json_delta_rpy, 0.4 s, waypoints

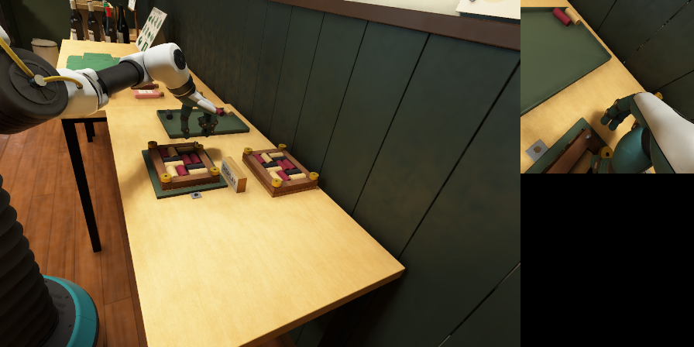R 428 -458 71, -5 3 -100, 82 -57 -5, 44, tips 15 17 124, 24 77 126, 6 76 125, -10 40 66, -21 39 59. Base. Camera -270 -738 430, 84 9 -53, 20 -97 15

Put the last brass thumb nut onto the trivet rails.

{"arm": {"position": {"x": -20.5, "y": -14.5, "z": 3.0}, "rotation": {"roll": -1.7, "pitch": -2.9, "yaw": -4.1}, "thumb": {"thumb_x": 0.1, "thumb_y": 0.6, "thumb_z": 0.2}, "index": {"index_x": -0.2, "index_y": 0.3, "index_z": -0.7}, "middle": {"middle_x": 0.3, "middle_y": -0.1, "middle_z": 0.0}, "ring": {"ring_x": -0.1, "ring_y": -0.1, "ring_z": 0.0}, "little": {"little_x": 0.3, "little_y": 0.2, "little_z": 0.5}}, "base": {"forward": 0.1, "left": 0.0, "turn_left": 0.0}}
